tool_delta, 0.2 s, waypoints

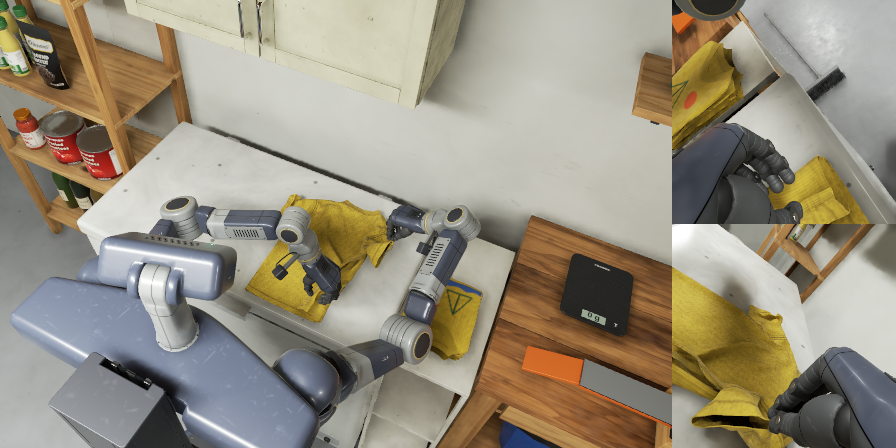R 214 1110 869, -19 97 16, -75 -24 61, 0, tips 15 44 125, 21 52 126, 6 47 125, -13 47 121, -28 49 110. L 11 1149 703, -18 98 9, -88 -20 42, 16, tips 16 -34 123, 21 -65 125, 4 -65 125, -13 -65 122, -28 -67 109. Base. Camera 1211, 4 77 63, 100 -5 0

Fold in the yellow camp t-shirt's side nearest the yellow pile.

R500500500t504534483i499479490m499491495r500500500l500501500 L502504508495500502503t499505501i500500501m499500500r500500500l500500500 B500500500
